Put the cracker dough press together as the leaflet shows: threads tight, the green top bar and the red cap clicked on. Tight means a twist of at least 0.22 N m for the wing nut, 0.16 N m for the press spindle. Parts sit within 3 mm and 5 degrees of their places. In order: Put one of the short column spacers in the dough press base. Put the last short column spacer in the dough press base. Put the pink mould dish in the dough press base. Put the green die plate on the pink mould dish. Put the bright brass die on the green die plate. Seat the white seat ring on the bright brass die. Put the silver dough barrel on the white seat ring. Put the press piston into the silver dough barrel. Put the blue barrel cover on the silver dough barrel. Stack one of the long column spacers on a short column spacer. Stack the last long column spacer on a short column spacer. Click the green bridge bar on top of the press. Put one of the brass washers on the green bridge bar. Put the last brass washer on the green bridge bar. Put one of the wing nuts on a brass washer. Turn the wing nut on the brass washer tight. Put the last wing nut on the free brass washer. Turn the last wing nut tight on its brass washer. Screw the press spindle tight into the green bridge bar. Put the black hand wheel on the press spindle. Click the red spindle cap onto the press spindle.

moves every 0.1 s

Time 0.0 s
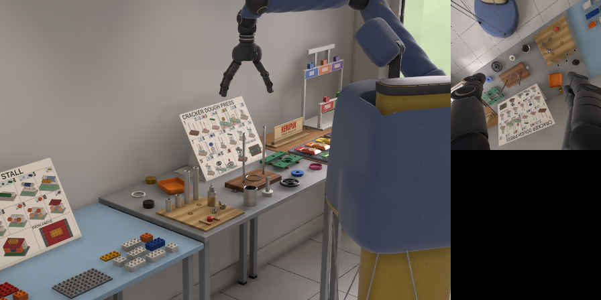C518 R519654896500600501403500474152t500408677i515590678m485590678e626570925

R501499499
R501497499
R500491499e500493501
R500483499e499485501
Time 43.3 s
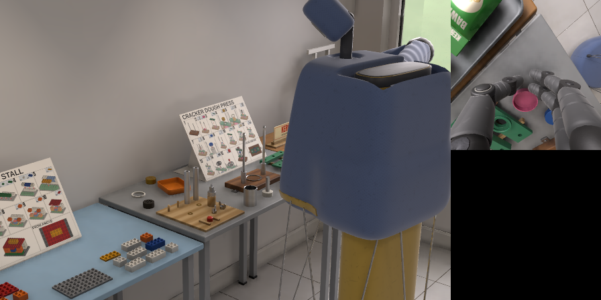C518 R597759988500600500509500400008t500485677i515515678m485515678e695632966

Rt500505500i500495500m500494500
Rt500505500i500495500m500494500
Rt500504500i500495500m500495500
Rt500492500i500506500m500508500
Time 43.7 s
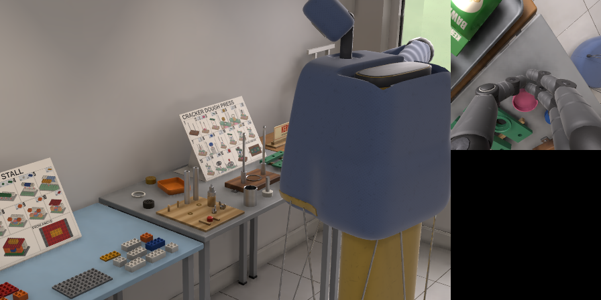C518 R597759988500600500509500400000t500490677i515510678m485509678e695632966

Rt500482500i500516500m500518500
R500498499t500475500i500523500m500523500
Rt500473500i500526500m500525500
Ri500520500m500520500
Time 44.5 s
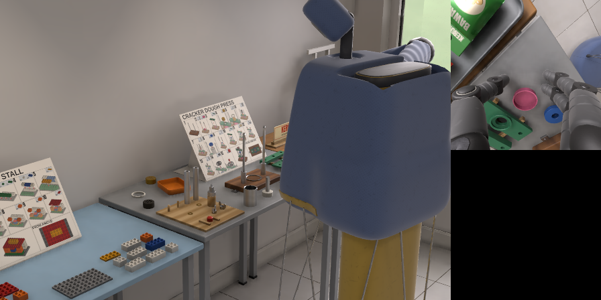C518 R597756988500600500509500400064t500456677i515542678m485542678e696631965

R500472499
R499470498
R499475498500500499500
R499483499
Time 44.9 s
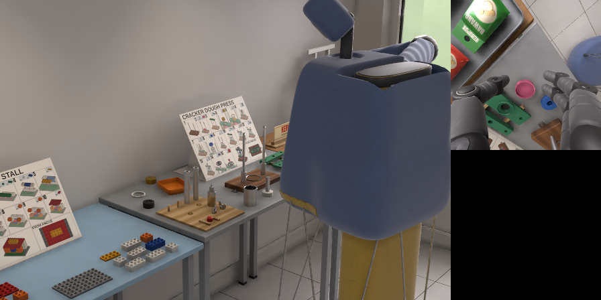C518 R597745988500600500509500400064t500456677i515543678m485543678e698629964

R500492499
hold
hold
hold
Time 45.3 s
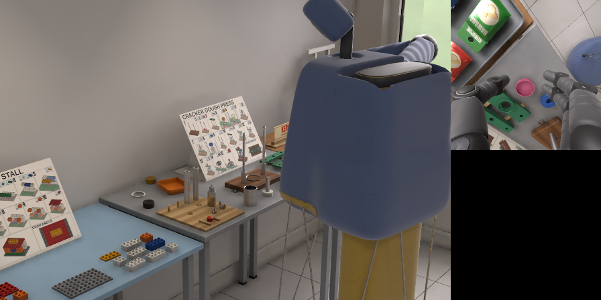C518 R597743988500600500509500400064t500456677i515543678m485543678e698629964

R498499498500493500500
R496500498500484500500
R493501498500474500500
R491502498500466500500e492496504
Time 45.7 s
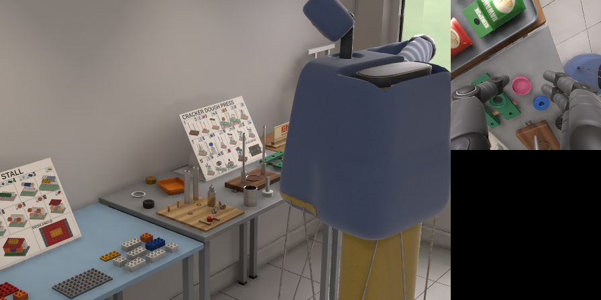C518 R595744988500600500538500408064t500456677i515543678m485543678e696629965

R490502497500461500500e489495505
R489501497500459501500e491498504
R489502497500459501500e491498504
R490503498500459501500e490499504
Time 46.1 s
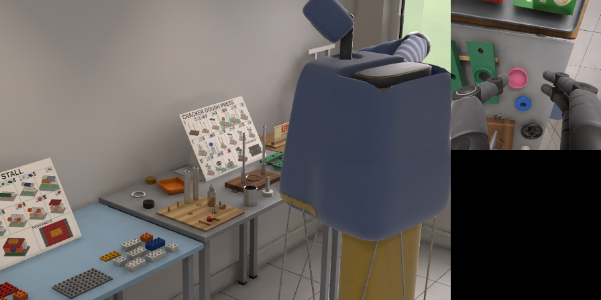C518 R590746987500600500585500448064t500456677i515543678m485543678e691626967

R489503498500458501500e491497504
R489504497500458501500
R489505497500459500500
R490507497500462500500
